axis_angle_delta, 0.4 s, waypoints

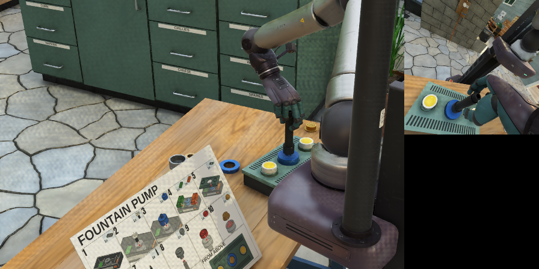R 383 -245 176, -4 -3 -100, -97 23 3, 32, tips 14 24 124, 24 70 125, 6 70 125, -9 38 65, -21 37 58. Base. Camera -495 983 1017, 61 -61 -50, -73 -68 -4

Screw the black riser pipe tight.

position: 0.0 -0.1 0.0; rotation: 0.02 -0.01 1.00 33.1; gripper: 3.1; thumb: 0.0 0.0 0.0; index: 0.0 0.0 0.1; middle: 0.0 -0.1 0.0; ring: 0.0 0.2 0.0; little: 0.0 0.1 0.1
base: 0.0 0.0 0.0
